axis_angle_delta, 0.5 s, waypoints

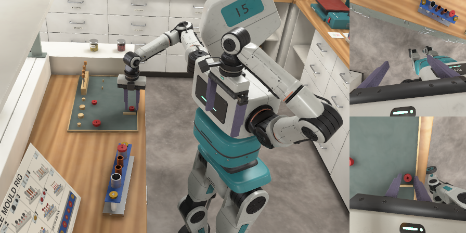R 241 -491 31, 0 0 -100, -86 51 0, 40. L 252 215 455, 0 0 -100, 0 -100 0, 128. Base. Camera 870 970 1169, -41 -69 -60, -88 47 7

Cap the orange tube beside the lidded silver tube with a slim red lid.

right position: 0.2 0.3 1.7; gripper: 0.0
left position: 0.0 0.0 0.0
base: 0.0 0.0 0.0
